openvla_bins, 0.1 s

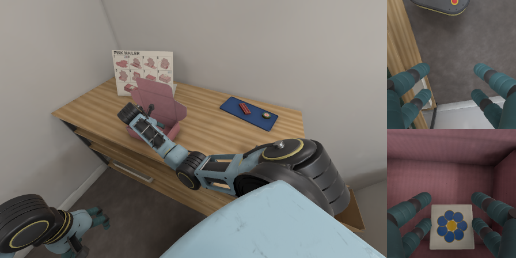R -195 3 708, 16 26 95, 94 24 -23, 46, tips 19 -31 131, 19 31 131, -19 33 131, -19 -33 131. L -304 313 406, 0 67 74, -58 61 -55, 51, tips 19 34 131, 19 -33 131, -19 -34 131, -19 34 131. Base. Head -41 48. Camera 1395, 0 -67 -74

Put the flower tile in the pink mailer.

128 133 133 128 128 128 104 128 128 128 128 128 128 128 128 128 128 128 128 128 128 128 128 128 128 117 128 128 128 128 128 128 128 128 128 128 128 128 128 128 128 128 128
